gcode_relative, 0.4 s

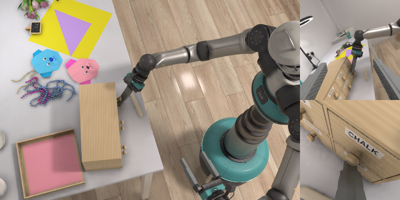R 573 -215 58, 58 27 -76, 43 -90 1, 0. L 408 165 299, 18 -98 -7, -91 -14 -39, 80. Camera 701 465 1544, -15 -40 -90, -96 28 4

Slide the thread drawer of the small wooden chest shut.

T1 G91 G1 X-12.5 Y2.3 Z6.0
